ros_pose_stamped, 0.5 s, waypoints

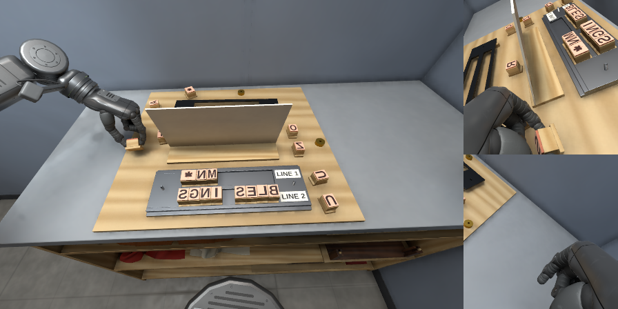R 388 -401 1107, 0 0 -100, 99 17 0, 25, tips 15 19 124, 15 75 125, 7 43 74, -10 40 66, -22 39 59. L 454 315 914, -22 -6 -97, -28 96 0, 14, tips 15 -27 124, 15 -67 125, 6 -45 62, -10 -43 56, -22 -42 51. Base. Head 7 42. Camera 147 10 1272, 63 9 -77, 12 -99 -2
right_pose: {position: {x: 0.3876, y: -0.4015, z: 1.1068}, orientation: {x: 0.644, y: 0.765, z: 0.001, w: 0.001}}
right_gripper: {position: 0.0254}
right_thumb: {thumb_x: 0.0153, thumb_y: 0.0186, thumb_z: 0.1245}
right_index: {index_x: 0.0150, index_y: 0.0749, index_z: 0.1254}
right_middle: {middle_x: 0.0065, middle_y: 0.0431, middle_z: 0.0738}
right_ring: {ring_x: -0.0101, ring_y: 0.0401, ring_z: 0.0658}
right_little: {little_x: -0.0217, little_y: 0.0386, little_z: 0.0591}
left_pose: {position: {x: 0.4536, y: 0.3148, z: 0.9145}, orientation: {x: 0.140, y: -0.983, z: 0.016, w: 0.116}}
left_gripper: {position: 0.0140}
left_thumb: {thumb_x: 0.0147, thumb_y: -0.0272, thumb_z: 0.1241}
left_index: {index_x: 0.0154, index_y: -0.0673, index_z: 0.1250}
left_middle: {middle_x: 0.0065, middle_y: -0.0451, middle_z: 0.0623}
left_ring: {ring_x: -0.0102, ring_y: -0.0431, ring_z: 0.0557}
left_little: {little_x: -0.0219, little_y: -0.0419, little_z: 0.0511}
base: {forward: 0.0000, left: 0.0000, turn_left: 0.000}
head: {pan: 0.120, tilt: 0.739}

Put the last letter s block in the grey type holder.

right_pose: {position: {x: 0.3875, y: -0.4015, z: 1.1069}, orientation: {x: 0.644, y: 0.765, z: 0.002, w: 0.001}}
right_gripper: {position: 0.0253}
right_thumb: {thumb_x: 0.0154, thumb_y: 0.0184, thumb_z: 0.1245}
right_index: {index_x: 0.0148, index_y: 0.0742, index_z: 0.1253}
right_middle: {middle_x: 0.0065, middle_y: 0.0432, middle_z: 0.0740}
right_little: {little_x: -0.0214, little_y: 0.0386, little_z: 0.0592}
left_pose: {position: {x: 0.4549, y: 0.3169, z: 0.9194}, orientation: {x: 0.165, y: -0.981, z: -0.015, w: -0.101}}
left_gripper: {position: 0.0000}
left_thumb: {thumb_x: 0.0154, thumb_y: -0.0382, thumb_z: 0.1218}
left_index: {index_x: 0.0167, index_y: -0.0568, index_z: 0.1222}
left_middle: {middle_x: 0.0065, middle_y: -0.0444, middle_z: 0.0628}
left_ring: {ring_x: -0.0103, ring_y: -0.0436, ring_z: 0.0553}
left_little: {little_x: -0.0212, little_y: -0.0411, little_z: 0.0518}
base: {forward: 0.0000, left: -0.0001, turn_left: 0.000}
